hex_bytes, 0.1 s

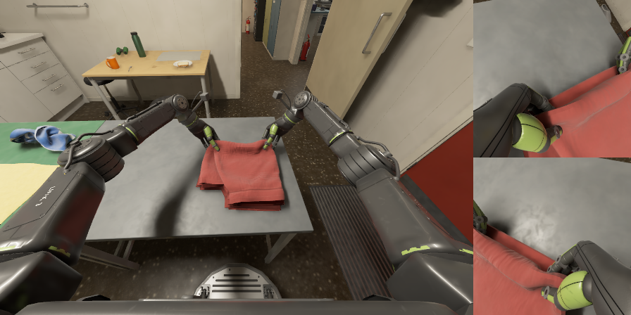R 116 463 478, -47 61 -63, -24 61 76, 5, tips 15 36 125, 21 56 126, 3 55 125, -13 51 122, -28 51 109. L -78 464 467, 50 61 -61, -20 -61 -77, 3, tips 16 -41 123, 21 -59 126, 4 -58 125, -13 -54 122, -28 -54 109. Base. Head 0 48. Camera 1327, 0 74 67, 100 0 0

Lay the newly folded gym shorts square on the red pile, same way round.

800800800800800800FFF800800800800800800800800800800800800800800800800800800800800800FFF7F77F380180280C803800800800806811802800800800800800800800800
